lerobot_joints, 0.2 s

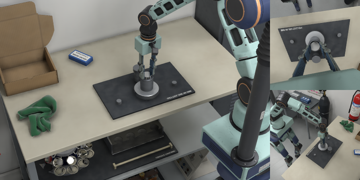R joints 9 40 25 97 -22 47 26, 544 89 127, 1 1 -100, 0 100 1, 39. Torso joints 439. Base. Camera -678 949 1353, 62 -41 -67, -55 -84 0
{"j1.pos": 9.0, "j2.pos": 40.2, "j3.pos": 25.5, "j4.pos": 97.3, "j5.pos": -21.8, "j6.pos": 47.0, "j7.pos": 26.0, "grip.pos": 28, "t1.pos": 439.1, "forward.pos": 0.0, "left.pos": 0.0, "turn_left.pos": 0.0}

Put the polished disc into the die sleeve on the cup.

{"j1.pos": 8.9, "j2.pos": 40.3, "j3.pos": 25.4, "j4.pos": 97.5, "j5.pos": -21.8, "j6.pos": 46.7, "j7.pos": 26.2, "grip.pos": 21, "t1.pos": 439.0, "forward.pos": 0.0, "left.pos": 0.0, "turn_left.pos": 0.0}
